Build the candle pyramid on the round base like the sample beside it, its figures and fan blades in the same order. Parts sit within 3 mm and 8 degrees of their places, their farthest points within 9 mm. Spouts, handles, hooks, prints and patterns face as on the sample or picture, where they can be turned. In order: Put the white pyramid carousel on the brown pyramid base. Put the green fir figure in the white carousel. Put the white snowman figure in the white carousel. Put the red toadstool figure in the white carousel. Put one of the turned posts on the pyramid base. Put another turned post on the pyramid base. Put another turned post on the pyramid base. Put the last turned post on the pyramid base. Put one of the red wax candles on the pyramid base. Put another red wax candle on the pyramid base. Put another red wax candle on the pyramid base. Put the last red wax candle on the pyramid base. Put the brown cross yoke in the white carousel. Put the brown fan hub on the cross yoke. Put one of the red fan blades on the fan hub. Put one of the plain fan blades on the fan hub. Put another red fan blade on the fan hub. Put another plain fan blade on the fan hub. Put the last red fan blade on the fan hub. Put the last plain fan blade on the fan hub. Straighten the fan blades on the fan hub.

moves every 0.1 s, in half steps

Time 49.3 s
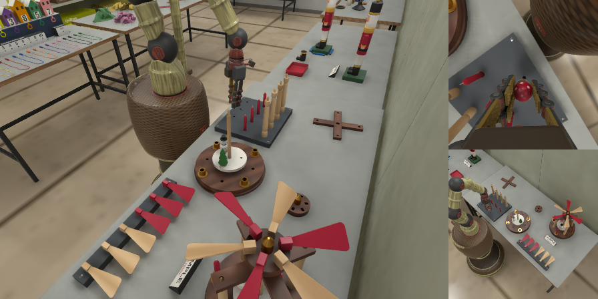C542 R507660514494600496450500587031e453504525

R516402462500514503500
R529420440500516503500
R536440419500518503500
R544464406498518501500
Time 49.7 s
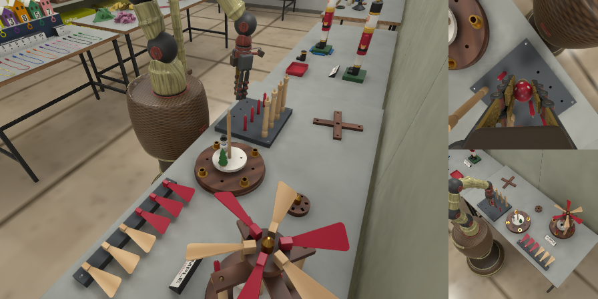C542 R514642499492600498462499593031e447500524

R543482399498518501500
R537492396498516501500
R529494393497516500500
R516494392497518500500
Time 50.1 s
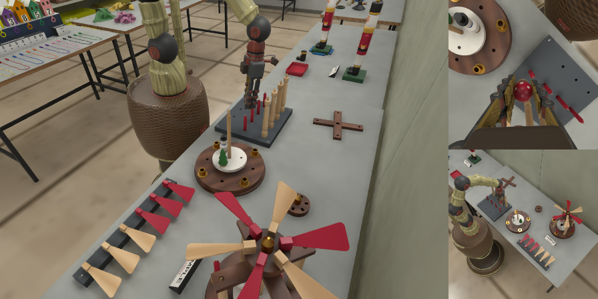C542 R522640477491600500474498597031e457502515

R503494389497518500500
R492494388496518501500
R483494389496516501500
R473498392498516501500
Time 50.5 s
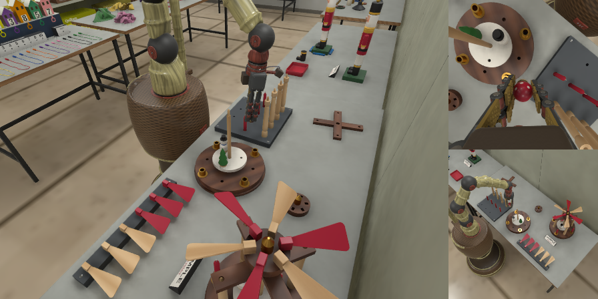C542 R520640454490600500487499599031e462504505

R466502393498518501500
R463514395498518501500
R464530404497516502500
R474550429497514502500
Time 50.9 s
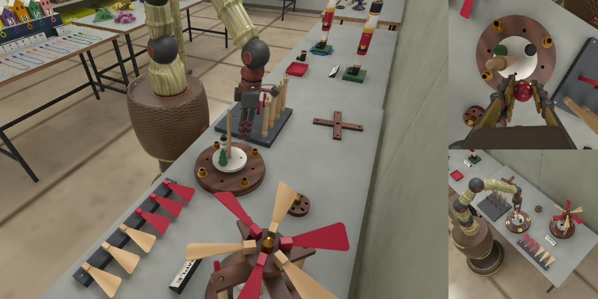C542 R514643434490599502498498600031e464508493

R483558458497512500500
R491540484497508500500
R496512498
hold
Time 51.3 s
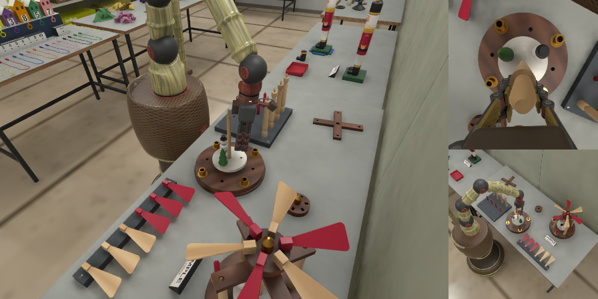C542 R511651429490599501504499600031e467513487

hold
hold
hold
R500512503
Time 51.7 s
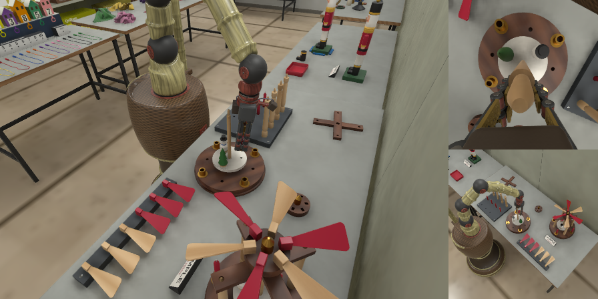C542 R512652429490599501504499600031e467513487

R500528503
R500534503
R501532504
R498524504
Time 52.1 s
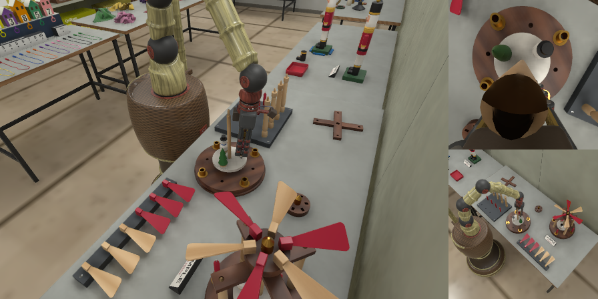C542 R512659429489599502504499600031e470516484

R498516504
R497512502499500498500
R495516504499500496500
R497518502
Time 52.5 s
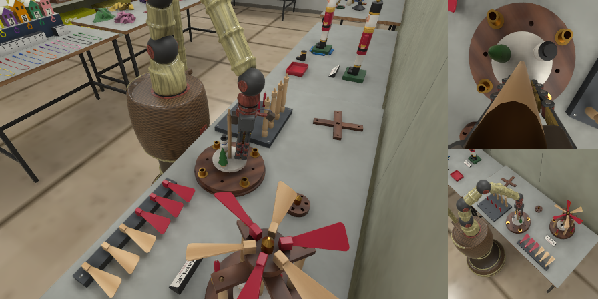C542 R511662429491600501504499600031e470517483

R497520502499500496500
R498520504
hold
R498512504
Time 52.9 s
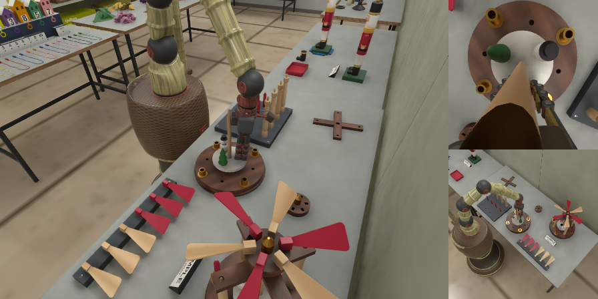C542 R511664429491600500504500600031e471518483

hold
hold
R500506503
R500500503502500499519
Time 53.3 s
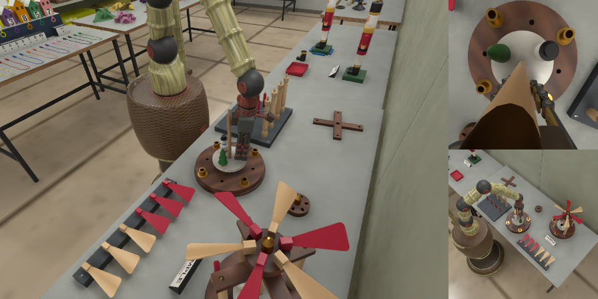C542 R511664429491600500504500600031e471518483

hold
hold
hold
R498498501
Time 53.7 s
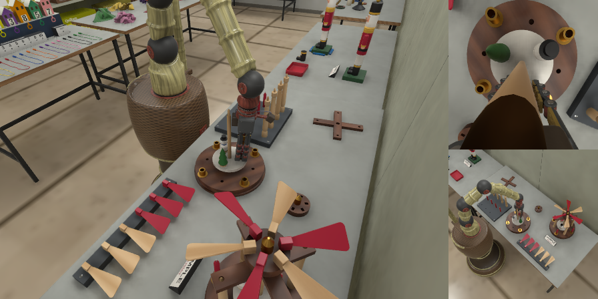C542 R512664429491600501504499600040e471518482

hold
hold
hold
R500494503
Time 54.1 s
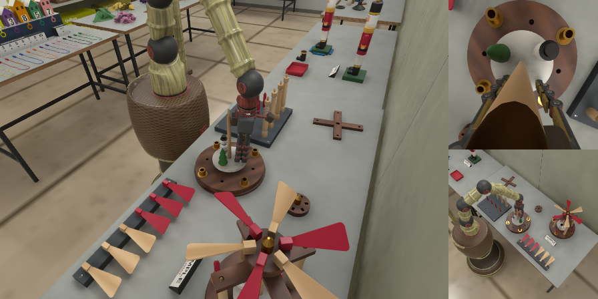C542 R511664429491600501504499600050e470518483

R501480502
R506462501
R508446501
R509436506500498500500
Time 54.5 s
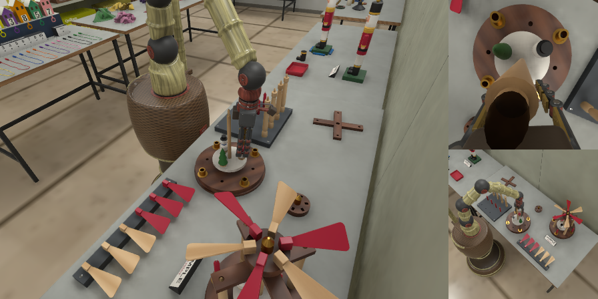C542 R513655429492600501504499600050e469515485

R517428522500492497500
R527426545500484497493
R536428563500480497500
R540438575500480497500
